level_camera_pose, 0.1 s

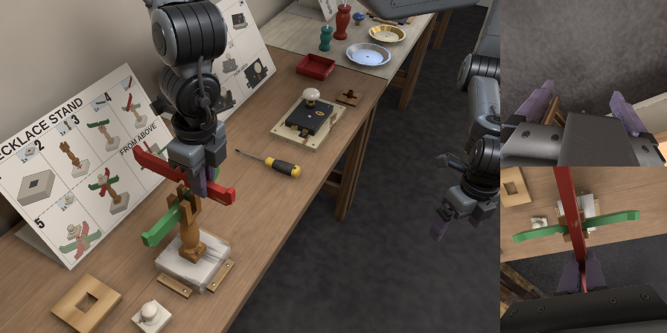R -85 546 504, 1 100 1, 52 -1 86, 13. L 450 746 563, 0 100 0, -95 0 -33, 94. Base. Camera 1580, 0 70 71, 100 0 0
R479636376501600501552499586013 L612687391500600500405500467094 B500500500

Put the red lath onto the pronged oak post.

R478640374500600500552500586006 L612686391500600500405500467094
